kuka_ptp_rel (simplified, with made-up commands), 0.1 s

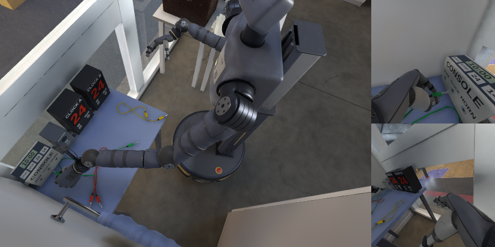R joints -16 19 23 106 79 -67 -1, 416 -269 91, 6 81 -58, 100 -7 0, 96, tips 15 -12 123, 21 106 124, 4 106 125, -13 107 122, -28 104 102. L joints 32 18 -3 56 -14 -43 95, 718 436 46, 62 -18 -76, -28 -96 0, 1, tips 16 -36 124, 16 -58 125, 6 -45 63, -10 -43 56, -22 -41 51. Torso joints 634. Base. Camera 232 559 1052, -2 -42 -91, -99 -14 9

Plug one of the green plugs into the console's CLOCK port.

L: PTP_REL {A1 1.37, A2 -0.47, A3 -0.13, A4 -1.97, A5 -0.72, A6 0.43, A7 0.42}
L: GRIP(0.0)
L: SET_little({little_x -0.5, little_y -1.3, little_z -0.6})
